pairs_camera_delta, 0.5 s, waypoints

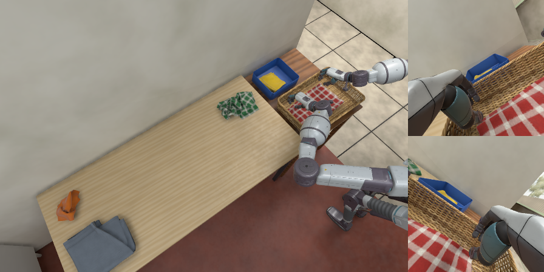R 829 -383 1769, -16 21 97, -61 -79 7, 25, tips 21 35 153, 30 80 154, 6 81 154. L 606 -216 1704, -16 20 97, 61 79 -6, 25, tips 22 -35 153, 30 -81 155, 6 -81 155. Base. Camera 1500, -4 -43 -90

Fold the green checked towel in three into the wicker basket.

R: position x=+22 y=+15 z=-119 rotation rx=-7.1 ry=+7.1 rz=+1.8 grip=+1 thumb thumb_x=+0 thumb_y=-1 thumb_z=+0 index index_x=+0 index_y=+0 index_z=+0 middle middle_x=+0 middle_y=+1 middle_z=+0 | L: position x=+25 y=-6 z=-112 rotation rx=-7.7 ry=+7.5 rz=+2.0 grip=-1 thumb thumb_x=+0 thumb_y=+0 thumb_z=+0 index index_x=+0 index_y=+0 index_z=+0 middle middle_x=+0 middle_y=-1 middle_z=+0 | base forward=+0 left=+0 turn_left=+0.0
